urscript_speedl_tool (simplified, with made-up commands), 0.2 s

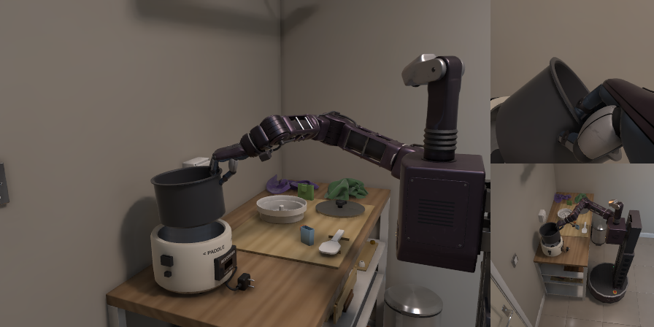R -81 292 1078, -33 93 16, -94 -33 0, 0, tips 14 32 102, 17 43 104, 2 40 103, -10 40 102, -22 47 91. Base. Camera 588, -1 22 97, 100 3 0

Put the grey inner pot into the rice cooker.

speedl(in_tool([0.007, -0.029, 0.066, -0.34, -0.09, 0.03]), a=5)
rq_move(255)
set_thumb([0.000, 0.000, 0.000])
set_index([0.000, 0.000, 0.000])
set_middle([0.000, 0.000, 0.000])
set_ring([0.000, 0.000, 0.000])
set_little([0.000, 0.000, 0.000])
set_base([0.000, 0.000, 0.00])
